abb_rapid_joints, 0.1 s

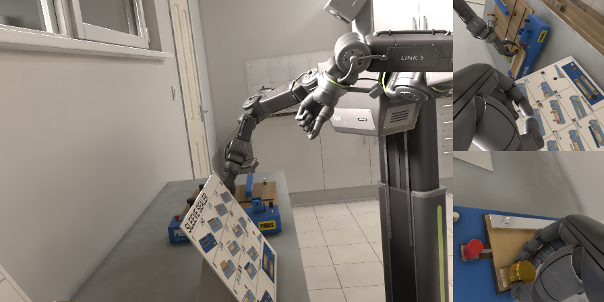R joints 52 71 -84 117 36 -42 49, 455 -264 84, -2 -1 -100, 95 30 -2, 20, tips 10 22 105, 20 56 105, 4 54 105, -8 35 47, -18 35 43. L joints 123 76 -111 113 122 -64 -92, 471 268 368, 57 -2 -82, 34 92 21, 0, tips 15 -31 91, 16 -48 92, 6 -37 62, -8 -34 56, -18 -33 50. Torso joints 792. Base. Camera 1009 1031 535, -40 -90 -18, -90 42 -13
T_ROB_R: MoveAbsJ [52.0,70.8,-83.6,116.5,36.3,-42.0,49.0], vmax, fine, tool0;
T_ROB_R: g_MoveTo 20.1;
T_ROB_R: Set_thumb [9.6,22.3,104.7];
T_ROB_R: Set_index [20.5,55.8,105.4];
T_ROB_R: Set_middle [4.1,54.2,104.9];
T_ROB_R: Set_ring [-8.3,35.1,47.1];
T_ROB_R: Set_little [-18.1,34.6,42.9];
T_ROB_L: MoveAbsJ [123.3,76.1,-111.4,112.5,121.9,-64.1,-92.4], vmax, fine, tool0;
T_ROB_L: g_MoveTo 0.0;
T_ROB_L: Set_thumb [14.8,-31.0,90.7];
T_ROB_L: Set_index [16.0,-47.6,92.0];
T_ROB_L: Set_middle [5.6,-36.8,62.4];
T_ROB_L: Set_ring [-8.5,-34.0,55.5];
T_ROB_L: Set_little [-18.3,-33.2,50.2];
Set_torso [792.2];
Set_base [0.0,0.0,0.0];

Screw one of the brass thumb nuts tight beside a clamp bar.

T_ROB_R: MoveAbsJ [64.2,71.2,-95.1,108.0,76.6,-28.6,-7.5], vmax, fine, tool0;
T_ROB_R: g_MoveTo 23.6;
T_ROB_R: Set_thumb [9.6,20.8,104.1];
T_ROB_R: Set_index [20.5,58.7,105.4];
T_ROB_R: Set_middle [5.2,57.2,104.9];
T_ROB_R: Set_ring [-8.3,35.2,46.8];
T_ROB_R: Set_little [-17.3,33.8,43.5];
T_ROB_L: Set_thumb [14.8,-31.1,90.7];
T_ROB_L: Set_index [16.0,-47.7,92.1];
T_ROB_L: Set_middle [5.5,-36.8,62.5];
T_ROB_L: Set_ring [-8.5,-34.0,55.6];
T_ROB_L: Set_little [-18.2,-33.2,50.2];
